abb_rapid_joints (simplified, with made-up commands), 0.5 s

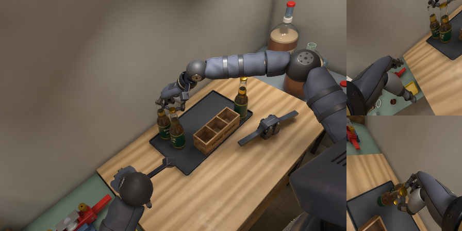R joints 112 22 -112 72 107 -47 12, 672 -51 238, 0 1 -100, 81 58 1, 14, tips 17 26 107, 17 66 108, 6 45 63, -10 43 56, -22 42 51. L joints 77 60 -52 128 68 -98 59, 471 234 258, 0 0 -100, -100 0 0, 96, tips 15 12 123, 21 -106 124, 4 -106 125, -13 -107 122, -28 -104 102. Torso joints 585. Camera 89 279 944, 59 -33 -74, -60 -79 -13
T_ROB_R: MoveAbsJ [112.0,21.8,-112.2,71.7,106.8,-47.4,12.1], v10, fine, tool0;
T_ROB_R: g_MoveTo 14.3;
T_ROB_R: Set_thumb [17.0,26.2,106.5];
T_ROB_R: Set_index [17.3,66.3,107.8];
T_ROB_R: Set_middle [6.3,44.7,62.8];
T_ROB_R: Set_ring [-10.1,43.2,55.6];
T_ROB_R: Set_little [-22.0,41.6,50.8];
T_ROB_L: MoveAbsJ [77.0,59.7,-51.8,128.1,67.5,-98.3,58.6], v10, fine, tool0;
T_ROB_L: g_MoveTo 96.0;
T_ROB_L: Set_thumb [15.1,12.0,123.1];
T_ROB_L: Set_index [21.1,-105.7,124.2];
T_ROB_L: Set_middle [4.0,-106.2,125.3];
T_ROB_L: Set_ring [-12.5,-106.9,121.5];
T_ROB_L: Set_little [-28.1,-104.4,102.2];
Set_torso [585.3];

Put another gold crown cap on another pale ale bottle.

T_ROB_R: MoveAbsJ [112.9,21.7,-111.1,71.0,107.5,-49.3,11.5], v30, fine, tool0;
T_ROB_R: g_MoveTo 22.4;
T_ROB_R: Set_thumb [16.1,20.1,106.4];
T_ROB_R: Set_index [16.3,72.2,107.6];
T_ROB_R: Set_middle [6.3,44.7,62.7];
T_ROB_R: Set_ring [-10.2,43.5,55.5];
T_ROB_R: Set_little [-21.6,41.7,50.7];
T_ROB_L: MoveAbsJ [77.1,59.8,-51.7,128.2,67.6,-98.3,58.7], v10, fine, tool0;
